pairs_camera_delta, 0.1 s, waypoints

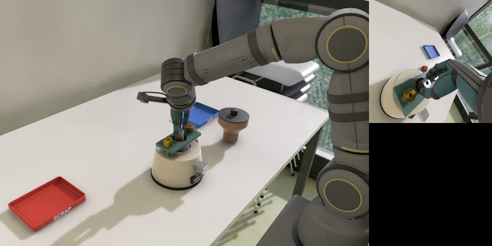R -13 18 874, -6 86 50, 26 -47 85, 30, tips 13 18 105, 20 61 105, 6 60 105. Base. Camera 1334, 6 -86 -50

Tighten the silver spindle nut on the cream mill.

position x=+0 y=+1 z=-2 rotation rx=+2.5 ry=-34.5 rz=-20.1 grip=-1 thumb thumb_x=+0 thumb_y=+0 thumb_z=+0 index index_x=+0 index_y=+1 index_z=+0 middle middle_x=+0 middle_y=+0 middle_z=+0 | base forward=+0 left=+0 turn_left=+0.0
